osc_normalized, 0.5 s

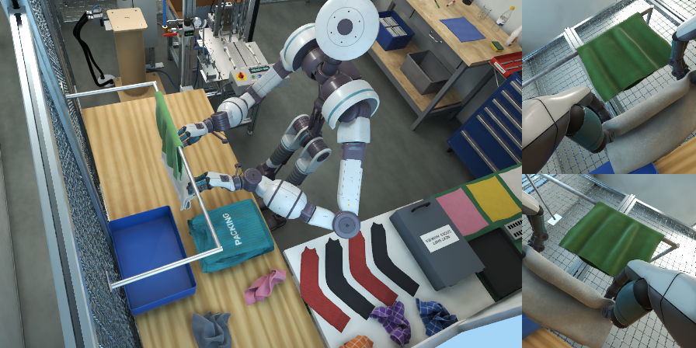R 699 -43 275, 81 12 -58, 57 9 82, 7, tips 23 49 152, 29 76 155, 6 76 155. L 695 191 271, 80 -11 -59, -59 8 -81, 5, tips 22 -53 150, 29 -79 155, 6 -79 154. Base. Camera 1025 932 1669, -38 -42 -82, -89 42 19

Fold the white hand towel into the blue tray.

[0.000, 0.000, 0.000, 0.000, 0.000, 0.000, 1.00, 0.000, 0.000, 0.000, 0.000, 0.000, 0.000, 0.000, 0.000, 0.000, -0.003, 0.001, -0.001, 0.000, 0.000, 0.000, 1.00, 0.000, 0.000, 0.000, 0.000, 0.000, 0.000, 0.000, 0.000, 0.000, 0.040, 0.141, 0.024]
